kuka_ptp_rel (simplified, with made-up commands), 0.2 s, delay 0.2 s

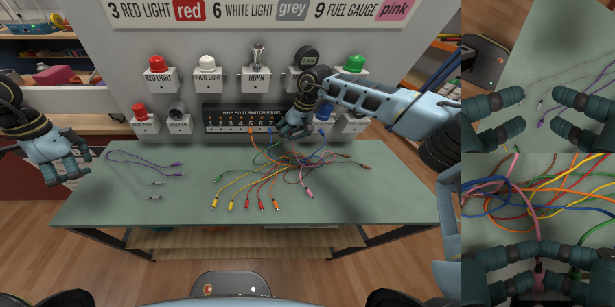R joints 102 38 -103 75 -80 85 123, 566 -229 106, 3 1 -100, -4 100 1, 0, tips 19 -5 108, 19 6 109, -19 11 108, -19 -11 108. L joints 142 89 -123 119 -80 106 60, 357 382 177, 0 0 -100, 88 47 0, 25, tips 19 20 109, 19 -21 109, -19 -21 109, -19 21 109. Torso joints 645. Base. Head 0 48. Camera 123 0 504, 67 0 -74, 0 -100 0

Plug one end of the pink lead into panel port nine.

R: PTP_REL {A1 0.35, A2 1.01, A3 0.02, A4 2.08, A5 -0.15, A6 0.01, A7 1.07}
L: PTP_REL {A1 0.11, A2 0.26, A3 0.10, A4 0.23, A5 -0.03, A6 0.19, A7 0.05}
L: GRIP(24.5)
SET_base({forward 0.2, left 0.0, turn_left 0.05})
